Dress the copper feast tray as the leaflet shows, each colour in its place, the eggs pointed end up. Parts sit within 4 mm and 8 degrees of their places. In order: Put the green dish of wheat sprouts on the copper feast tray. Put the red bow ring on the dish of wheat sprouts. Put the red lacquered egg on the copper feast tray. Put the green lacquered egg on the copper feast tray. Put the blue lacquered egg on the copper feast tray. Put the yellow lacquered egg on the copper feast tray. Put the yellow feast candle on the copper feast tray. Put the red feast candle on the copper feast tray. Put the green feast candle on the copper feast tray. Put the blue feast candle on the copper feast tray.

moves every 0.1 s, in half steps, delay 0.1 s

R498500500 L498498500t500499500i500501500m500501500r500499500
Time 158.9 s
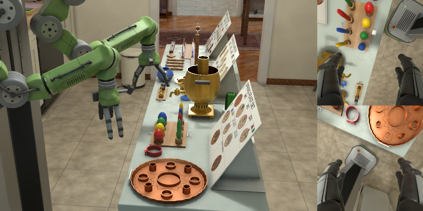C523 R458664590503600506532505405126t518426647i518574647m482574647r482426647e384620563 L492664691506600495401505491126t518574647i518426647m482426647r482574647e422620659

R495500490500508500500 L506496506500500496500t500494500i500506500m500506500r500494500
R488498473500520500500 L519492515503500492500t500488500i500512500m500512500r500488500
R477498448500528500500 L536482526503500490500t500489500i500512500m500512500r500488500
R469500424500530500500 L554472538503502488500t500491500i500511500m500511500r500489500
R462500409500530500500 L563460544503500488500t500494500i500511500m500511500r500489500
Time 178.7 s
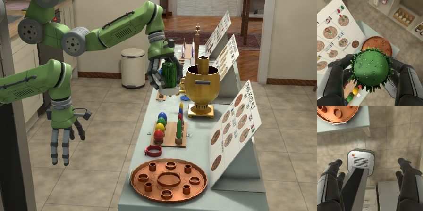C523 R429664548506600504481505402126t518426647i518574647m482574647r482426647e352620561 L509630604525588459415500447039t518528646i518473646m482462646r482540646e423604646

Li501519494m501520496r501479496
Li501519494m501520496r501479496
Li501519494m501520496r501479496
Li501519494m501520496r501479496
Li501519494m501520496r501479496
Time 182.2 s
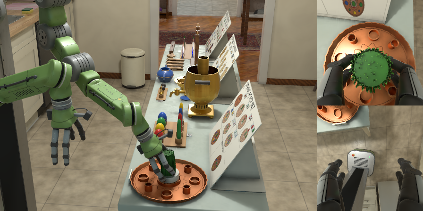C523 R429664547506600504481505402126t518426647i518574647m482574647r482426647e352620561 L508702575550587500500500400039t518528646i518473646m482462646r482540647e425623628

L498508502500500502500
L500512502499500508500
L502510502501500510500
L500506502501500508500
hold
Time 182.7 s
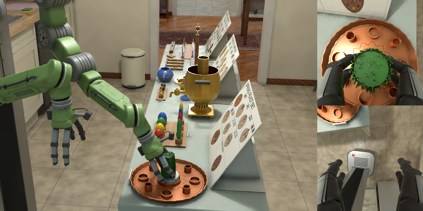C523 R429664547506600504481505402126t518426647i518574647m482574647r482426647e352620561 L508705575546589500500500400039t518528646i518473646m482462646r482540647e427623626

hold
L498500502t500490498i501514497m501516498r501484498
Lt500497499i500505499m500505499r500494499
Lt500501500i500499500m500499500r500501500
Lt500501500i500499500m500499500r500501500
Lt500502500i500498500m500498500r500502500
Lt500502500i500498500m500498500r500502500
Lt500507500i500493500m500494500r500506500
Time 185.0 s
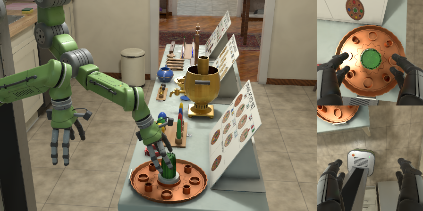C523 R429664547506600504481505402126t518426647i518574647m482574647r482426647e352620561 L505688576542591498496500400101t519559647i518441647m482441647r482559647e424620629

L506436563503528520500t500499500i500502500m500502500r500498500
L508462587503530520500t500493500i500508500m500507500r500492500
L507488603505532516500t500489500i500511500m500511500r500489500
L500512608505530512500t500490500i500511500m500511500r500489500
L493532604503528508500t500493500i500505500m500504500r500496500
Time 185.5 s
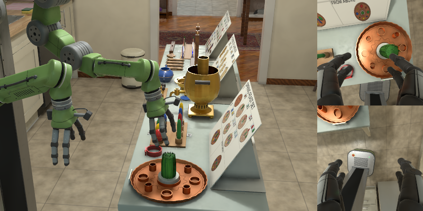C523 R429664547506600504481505402126t518426647i518574647m482574647r482426647e352620561 L506678596526596492469500405085t519551647i518449647m482449647r482551647e423615638

L483548595502528504500t500499500i500501500
L478558587500528500500t500503500i500506500m500506500r500494500
L473562576500528496500t500504500i500501500m500502500r500498500
L470562562498528494500t500498500i500501500m500502500
L473554546497526492500t500493500i500507500m500507500r500493500
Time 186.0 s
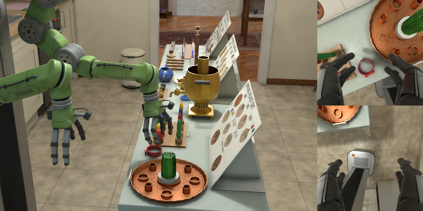C523 R429664548506600504481505402126t518426647i518574647m482574647r482426647e352620561 L501692620522597485445500416079t519550647i518455647m482455647r482545647e415620647

L480542531495524490500t500497500i500499500m500499500r500501500
L489528515494518494500t500497500i500505500m500505500r500495500
L496516506498510496500t500501500i500496500m500497500r500504500
L500508500
L500504498500500500500
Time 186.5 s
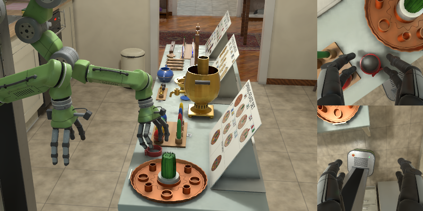C523 R429664548506600504481505402126t518426647i518574647m482574647r482426647e352620561 L498701625524595478432500427072t519545647i518457647m482457647r482544647e408624650

hold
hold
hold
L500514498
L502530496500502500500
L504534494
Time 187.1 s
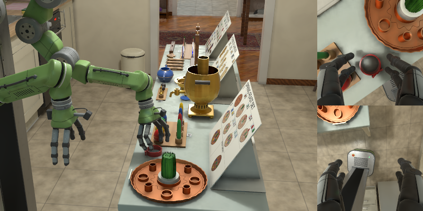C523 R429664548506600504481505402126t518426647i518574647m482574647r482426647e352620561 L498703625524595478432500426075t519545647i518454647m482455647r482546647e409625649

L504528496
L500518498
L498508500
Lm500499500
hold
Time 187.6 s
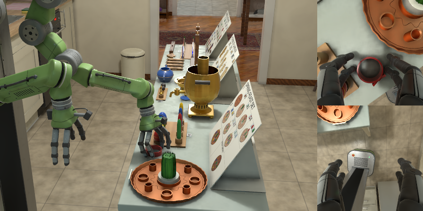C523 R429664548506600504481505402126t518426647i518574647m482574647r482426647e352620561 L499709624523595478432500427075t519545647i518454647m482455647r482546647e412627649

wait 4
L500502500m500498500
hold
hold
Lt500497500i500502500m500502500r500498500
Lt500492500i500508500m500508500r500492500
Lt500489500i500512500m500511500r500488500
Lt500495500i500510500
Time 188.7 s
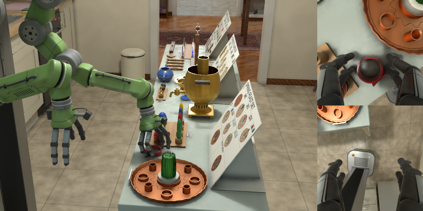C523 R429664548506600504481505402126t518426647i518574647m482574647r482426647e352620561 L499709624524595478432500427070t519543647i518456647m482455647r482545647e412627649

Lt500495500i500505500m500505500r500495500
Lt500499500m500502500r500498500
Lt500495499i500506499m500507499r500493499
Lt500493498i500511497m500513498r500488498
Lt500491498i500513497m500515497r500485497
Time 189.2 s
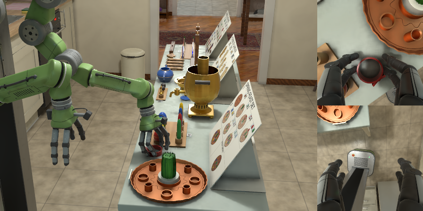C523 R429664548506600504481505402126t518426647i518574647m482574647r482426647e352620561 L499709624524595478432500427050t519533646i518468646m482462647r482538647e412627649

Lt500502501i500496501m500504500r500496500
L498498500i500492502m500505500r500495500
L498488500
L500474496m500506500r500493500
L505456484500502500500m500507500
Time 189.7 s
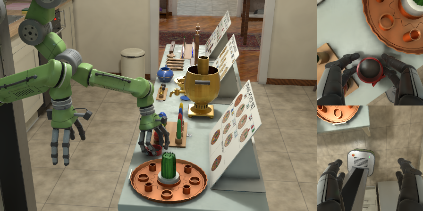C523 R429664548506600504481505402126t518426647i518574647m482574647r482426647e352620561 L499708624524595478432500427050t519534647i518467647m482462647r482538647e411626649

L510444469500504500500m500508500r500492500
L518432451m500509500r500492500
L520426437500502500500m500510499r500491499
L521426427500504500500m500510499r500490499
L521430423m500511499
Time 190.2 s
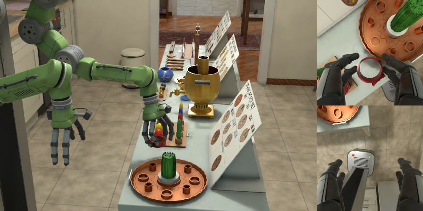C523 R429664548506600504481505402126t518426647i518574647m482574647r482426647e352620561 L503691612524595478430501429051t519534647i518466647m482462647r482538647e414622647

L522436419m500511498r500489498
L522442415498504500500m500512498r500488498
L520452409r500487498
L519462405498504502500m500513498
L514480411500506502500r500486498
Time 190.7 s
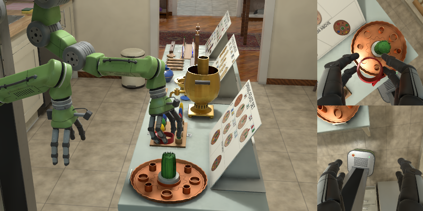C523 R429664548506600504481505402126t518426647i518574647m482574647r482426647e352620561 L509676588523595477428500430051t519534647i518466647m482463647r482537647e425616639

L510494422500506500500m500514497r500486497
L506506446m500515497r500485497
L502512470498504498500
L499516488m500516497r500484497
L496516498
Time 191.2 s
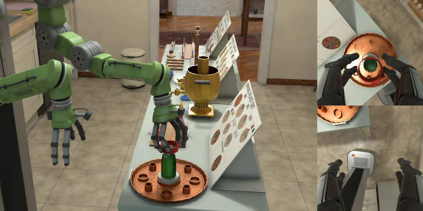C523 R429664547506600504481505402126t518426647i518574647m482574647r482426647e352620561 L512676572522595476425500434051t519534647i518466647m482463647r482537647e434613630

L498512502m500517496r500483497
L500506502r500482496
Lm500518496
Lr500481496
Lm500519496
Lm500520496r500481496
